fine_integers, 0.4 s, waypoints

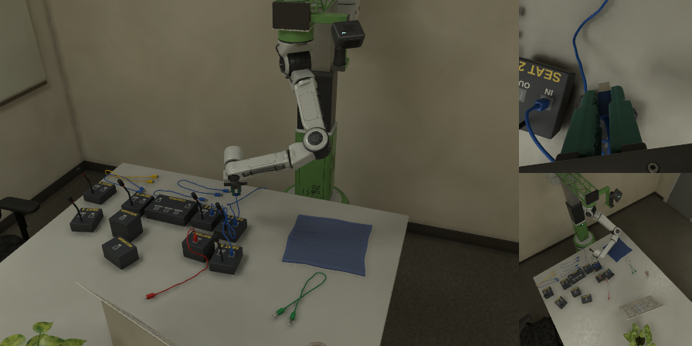R 574 -190 160, -33 -13 -93, -37 93 0, 14. Base. Camera 2215 506 1314, -81 -29 -51, -32 95 -3
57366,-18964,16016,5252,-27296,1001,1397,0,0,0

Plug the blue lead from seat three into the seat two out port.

59044,-24708,16763,11393,-28700,378,0,4,-50,-1
